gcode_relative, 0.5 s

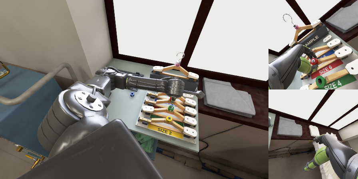R 579 -114 399, 0 0 -100, 100 0 0, 96, tips 15 -12 123, 21 106 124, 4 106 125, -13 107 122, -28 104 102. L 487 272 106, 5 -2 -100, -82 -58 -3, 21, tips 15 -28 124, 24 -64 126, 6 -65 125, -10 -43 56, -22 -42 51. Base. Head 54 48. Camera 70 65 640, 39 54 -74, 81 -59 0

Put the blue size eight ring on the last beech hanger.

T2 G91 G1 X-1.0 Y1.8 Z18.7 A0.0 B0.1 C0.3 S42.1
T2 M100 (thumb) 0.0 11.6 0.2
T2 M100 (index) 0.2 -12.4 0.0
T2 M100 (middle) 0.1 -11.4 0.2
T2 M100 (ring) 0.7 3.4 6.1
T2 M100 (little) 0.5 2.5 5.7
